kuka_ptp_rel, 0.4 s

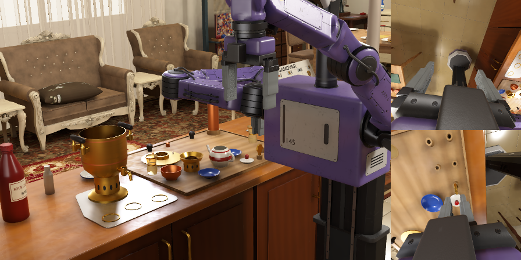R joints 103 63 -103 136 118 -105 15, -155 -432 1048, 0 0 -100, 2 100 0, 20. L joints 140 -3 19 25 55 -155 78, 559 170 1410, 0 0 -100, 0 -100 0, 94. Torso joints 827. Base. Camera 1374 908 1684, -64 -71 -29, -73 68 -3

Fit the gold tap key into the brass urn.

R: PTP_REL {A1 0.53, A2 0.61, A3 0.63, A4 -0.30, A5 0.39, A6 0.68, A7 -0.55}
R: GRIP(17.0)
L: PTP_REL {A1 0.62, A2 0.14, A3 -0.17, A4 1.00, A5 -0.80, A6 1.16, A7 -0.97}
